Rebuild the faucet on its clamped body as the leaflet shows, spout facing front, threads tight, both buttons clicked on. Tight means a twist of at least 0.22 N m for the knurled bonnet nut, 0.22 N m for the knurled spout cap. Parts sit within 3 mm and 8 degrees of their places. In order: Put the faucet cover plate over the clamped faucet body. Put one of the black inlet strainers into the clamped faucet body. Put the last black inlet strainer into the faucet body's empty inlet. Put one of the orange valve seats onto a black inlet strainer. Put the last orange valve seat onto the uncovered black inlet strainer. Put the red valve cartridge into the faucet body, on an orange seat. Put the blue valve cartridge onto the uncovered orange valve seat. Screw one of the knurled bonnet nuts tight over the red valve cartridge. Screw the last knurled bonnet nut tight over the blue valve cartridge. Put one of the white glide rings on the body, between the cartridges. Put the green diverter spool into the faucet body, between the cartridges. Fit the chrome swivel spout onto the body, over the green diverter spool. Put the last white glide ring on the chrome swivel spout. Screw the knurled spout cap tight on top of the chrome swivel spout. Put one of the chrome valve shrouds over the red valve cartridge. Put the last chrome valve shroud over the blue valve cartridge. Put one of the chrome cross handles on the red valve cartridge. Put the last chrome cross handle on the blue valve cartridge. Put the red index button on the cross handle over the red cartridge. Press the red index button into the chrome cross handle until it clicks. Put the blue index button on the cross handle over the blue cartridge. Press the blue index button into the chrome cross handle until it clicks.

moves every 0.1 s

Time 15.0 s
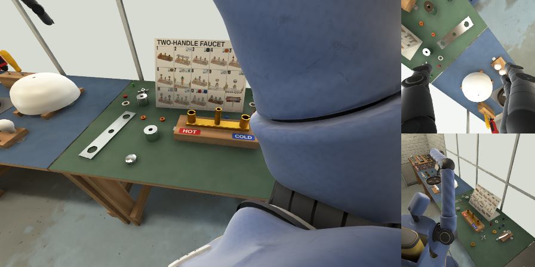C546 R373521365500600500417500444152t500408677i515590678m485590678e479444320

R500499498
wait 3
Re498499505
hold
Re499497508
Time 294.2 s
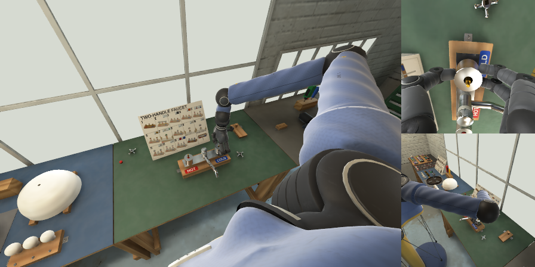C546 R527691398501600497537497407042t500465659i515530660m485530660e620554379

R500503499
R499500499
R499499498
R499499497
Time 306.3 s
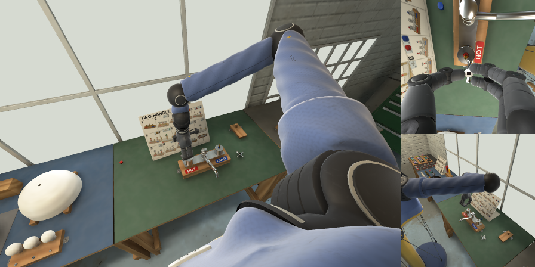C546 R478672375499600500538501408009t500483659i515512659m485516661e573542398

R507506498
R501502499500501499500
hold
R500498498
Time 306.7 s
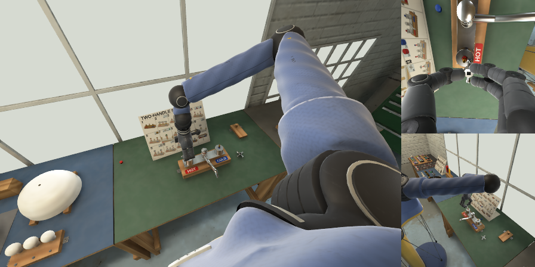C546 R479674375500600500537500407009t500483659i515512660m485516661e575543398

hold
hold
hold
hold
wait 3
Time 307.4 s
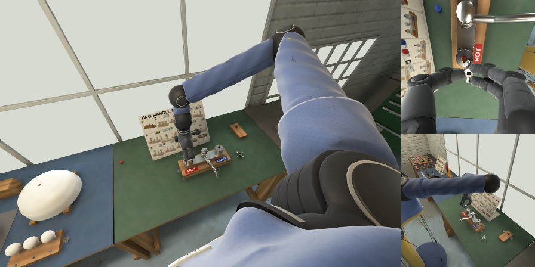C546 R479674375500600500537500407009t500483659i515512660m485516661e575543398

R503501504500502500500i500500501m500492495
R505503509500504500500
R505502509500504500500
R504501507500503500500
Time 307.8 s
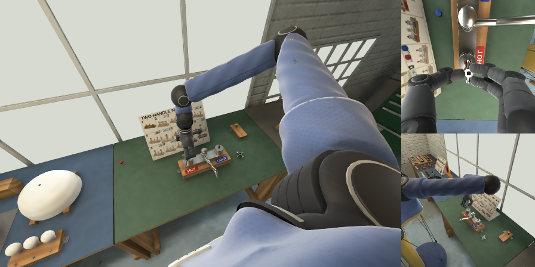C546 R481675378500600500533500406009t500483659i515512660m485516661e577544397

R502502503501502500500
R500503499
R499504498
R500505499
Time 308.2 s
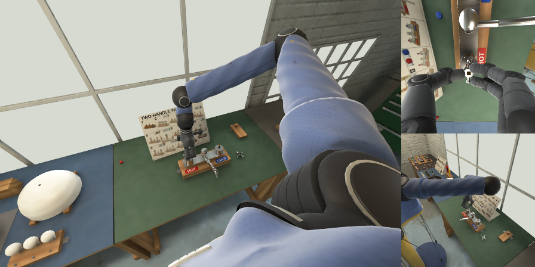C546 R481677379500600500531500405009t500483659i515512660m485516661e577546397

R500504499500500500500
R500504499
R500505498
R500506498
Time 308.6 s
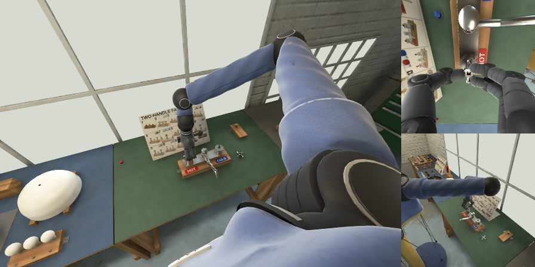C546 R481680379500600500531500405009t500483659i515512660m485516661e577547398

R499506499
R499506499
hold
hold
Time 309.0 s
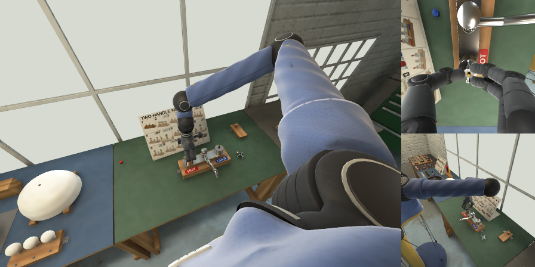C546 R481683379500600500531500405009t500483659i515512661m485516661e576549398

hold
Rt500504498m500494497
Rt500501499m500498499
Rt500499500i500501500m500501500
Rt500498500i500503500m500502500
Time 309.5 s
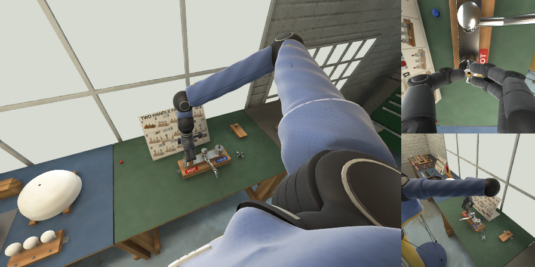C546 R481683379500600500531500405010t500482659i515512660m485517661e576549398

Rt500496500i500504500m500504500
R500499498t500495500i500505500m500505500
R500499498t500495500i500509500m500505500
hold
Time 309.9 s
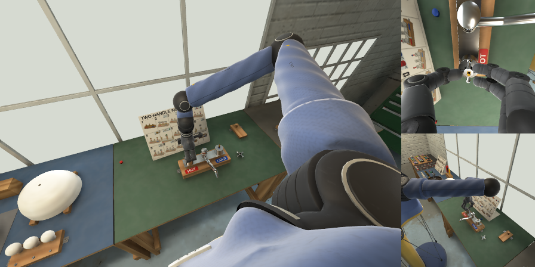C546 R481683379500600500531500405022t500477659i515520660m485522661e577549398

Ri500505500
hold
hold
hold
R502489498m500499499e505495498
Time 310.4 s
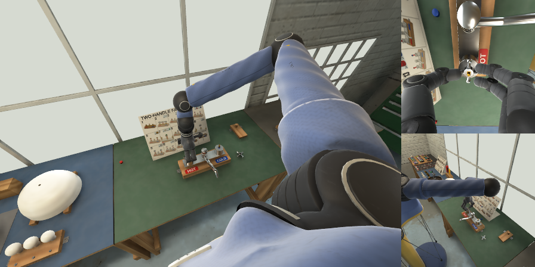C546 R481682379500600500531500405025t500476659i515523661m485523661e577549398

R506480498e512489496
R520474497e528489491
R535474496500499500500e544489486
R549483496
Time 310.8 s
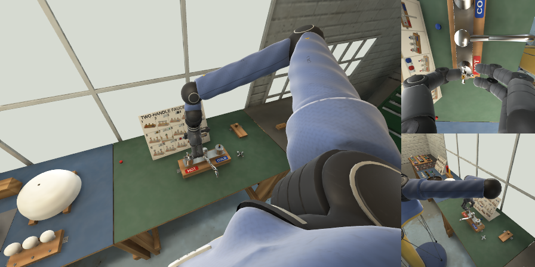C546 R493672379499600501532501405024t500476659i515523661m485522660e589543394

R556493497500499500500
R559502499500499499500
R558505502500499499500
R556509506500499499500e559512465
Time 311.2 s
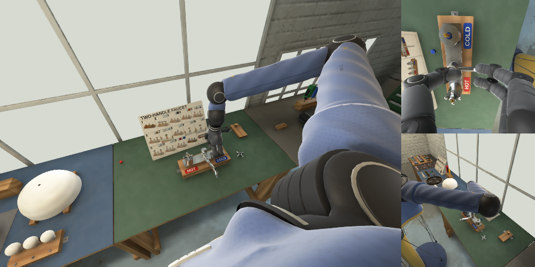C546 R518673380499600500534501406024t500476659i515523661m485522660e616547382

R554513510500498499500e554513464
R552518515e547514465
R550522519e541513467
R546525524500499500500
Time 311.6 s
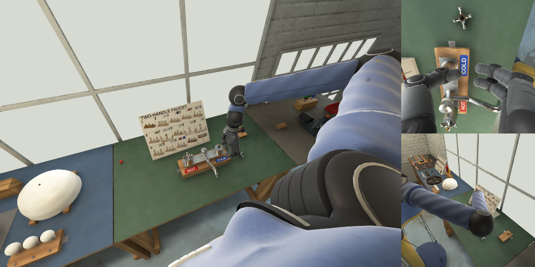C546 R541682388499600500535500407024t500476659i515523661m485522660e636553367

R542527526
R539528526501499499500
R535527524
R527524519
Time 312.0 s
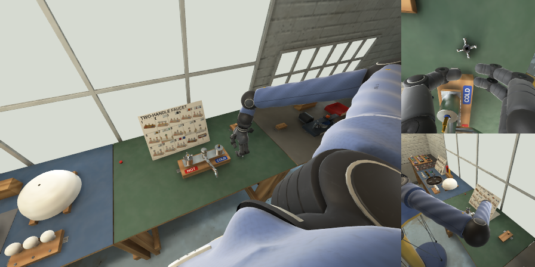C546 R557695399500600499537499407024t500476659i515523661m485522660e643557359

R520521513501499500500
R511516507e501507497
R504511502e500508499
R501505499
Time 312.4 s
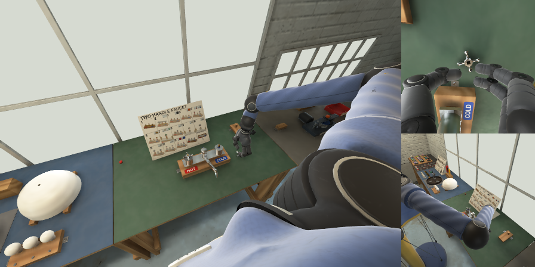C546 R562702402500600499538500407024t500476659i515523661m485522660e644559358

hold
hold
hold
hold
R502503500500493500500
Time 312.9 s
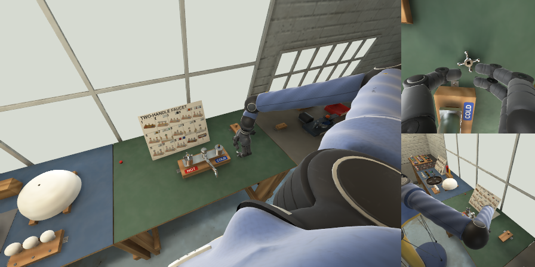C546 R562702402500600500538500407024t500476659i515523661m485522660e644560358

R504507501500486500500
R505509501500482500500
R505509501501482500500
R504510500501489500500
